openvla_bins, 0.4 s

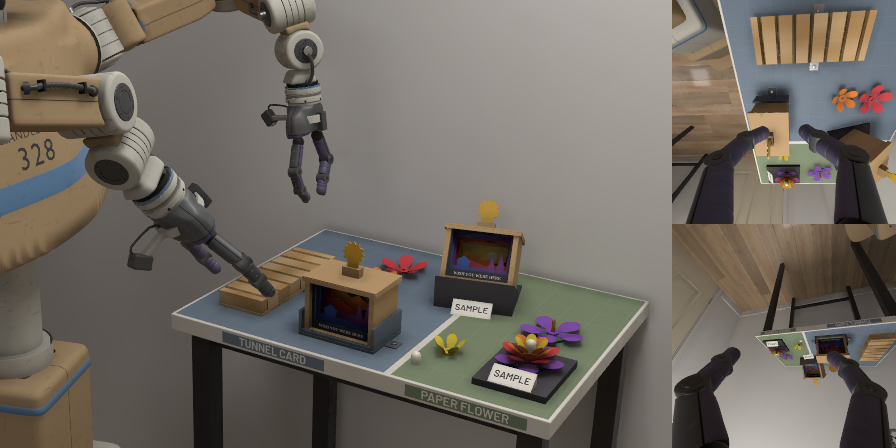R -124 65 1412, 52 63 58, -62 -20 76, 102, tips 0 -60 146, 0 59 147. L -38 -57 1886, 10 97 23, 50 -25 83, 33, tips 0 25 146, 0 -25 146. Base. Camera 807, 3 -94 -34

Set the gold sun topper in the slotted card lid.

128 128 128 128 128 128 207 128 128 128 128 128 128 116 121 139 128 128 128 68 128 128 128 128 128 128 128 128 128
